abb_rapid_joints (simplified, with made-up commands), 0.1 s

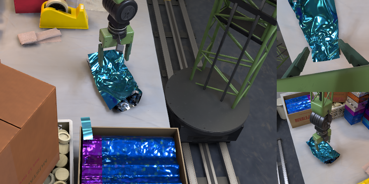R joints 15 66 122 -1 -9 100, 669 -163 855, 1 0 -100, 91 -42 1, 92. Torso joints 938. Base. Camera 1455 486 1821, -56 -37 -74, -65 75 13
MoveAbsJ [15.0,65.8,122.4,-0.5,-8.7,100.4], v10, fine, tool0;
g_MoveTo 92.0;
Set_torso [937.5];
Set_base [0.0,0.0,0.0];

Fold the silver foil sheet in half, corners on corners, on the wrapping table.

MoveAbsJ [11.0,65.8,121.2,-0.7,-7.4,102.5], v300, fine, tool0;
Set_base [-0.1,-0.1,0.0];
